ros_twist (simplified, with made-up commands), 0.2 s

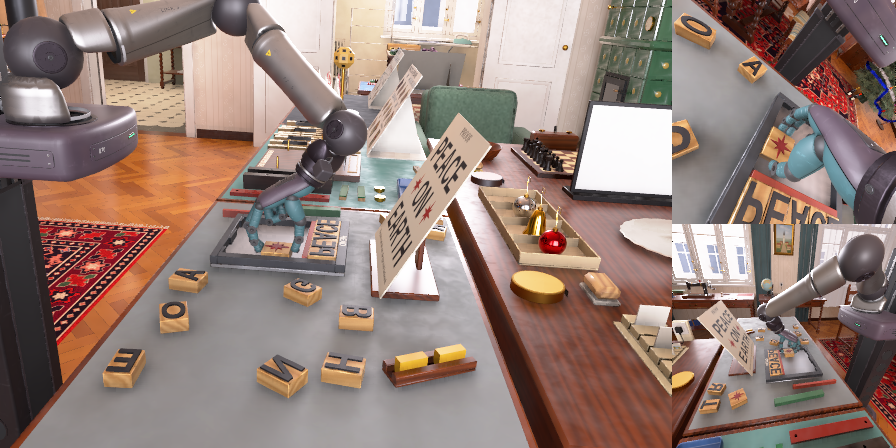R 446 5 34, 2 1 -100, -100 1 -2, 50, tips 15 14 125, 24 79 126, 6 79 125, -10 43 56, -22 42 50. Base. Camera 579 -901 434, -3 93 -36, 100 5 5

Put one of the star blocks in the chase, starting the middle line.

twist: {linear: {x: 0.000, y: 0.000, z: 0.000}, angular: {x: 0.00, y: 0.00, z: 0.00}}
gripper: {position: 0.057}
thumb: {thumb_x: -0.001, thumb_y: -0.008, thumb_z: 0.000}
index: {index_x: 0.001, index_y: 0.012, index_z: 0.000}
middle: {middle_x: 0.000, middle_y: 0.012, middle_z: 0.001}
ring: {ring_x: 0.000, ring_y: 0.000, ring_z: 0.000}
little: {little_x: 0.000, little_y: 0.000, little_z: 0.000}
cmd_vel: {linear: {x: 0.000, y: 0.000}, angular: {z: 0.00}}
